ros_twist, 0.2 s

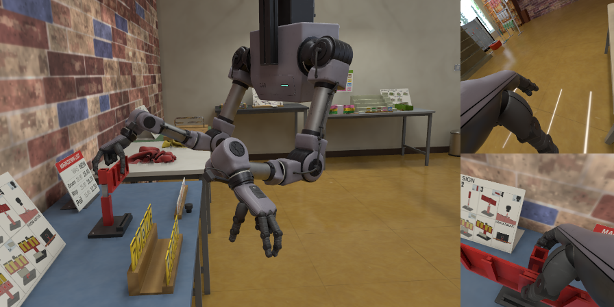R 606 -294 218, 21 36 -91, 86 -50 0, 71, tips 15 4 124, 24 90 125, 5 90 125, -12 43 56, -28 40 51. L 477 398 159, 17 5 -98, 26 -97 0, 96, tips 15 12 123, 26 -105 124, 5 -106 125, -11 -40 66, -27 -38 59. Base. Camera 958 1079 551, -52 -83 -21, -84 54 -3

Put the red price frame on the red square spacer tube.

right_twist: {linear: {x: 0.001, y: 0.002, z: -0.060}, angular: {x: 0.00, y: 0.00, z: 0.00}}
right_gripper: {position: 0.056}
right_thumb: {thumb_x: 0.000, thumb_y: 0.000, thumb_z: 0.000}
right_index: {index_x: 0.000, index_y: 0.000, index_z: 0.000}
right_middle: {middle_x: 0.000, middle_y: 0.000, middle_z: 0.000}
right_ring: {ring_x: 0.000, ring_y: 0.000, ring_z: 0.000}
right_little: {little_x: 0.000, little_y: 0.000, little_z: 0.000}
left_twist: {linear: {x: 0.000, y: 0.000, z: 0.000}, angular: {x: 0.00, y: 0.00, z: 0.00}}
left_gripper: {position: 0.096}
left_thumb: {thumb_x: 0.000, thumb_y: 0.000, thumb_z: 0.000}
left_index: {index_x: 0.000, index_y: 0.000, index_z: 0.000}
left_middle: {middle_x: 0.000, middle_y: 0.000, middle_z: 0.000}
left_ring: {ring_x: 0.000, ring_y: 0.000, ring_z: 0.000}
left_little: {little_x: 0.000, little_y: 0.000, little_z: 0.000}
cmd_vel: {linear: {x: 0.000, y: 0.000}, angular: {z: 0.00}}
